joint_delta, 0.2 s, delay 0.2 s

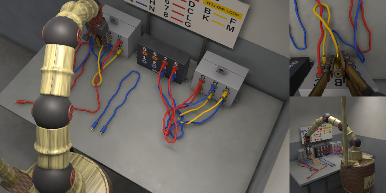R joints -24 39 15 76 -5 42 27, 702 287 128, 14 -1 -99, -3 100 -1, 15. Torso joints 262. Base. Camera -112 -385 1450, 44 23 -87, 50 -86 2

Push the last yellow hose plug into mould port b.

R526609439368572686423485 B500500500
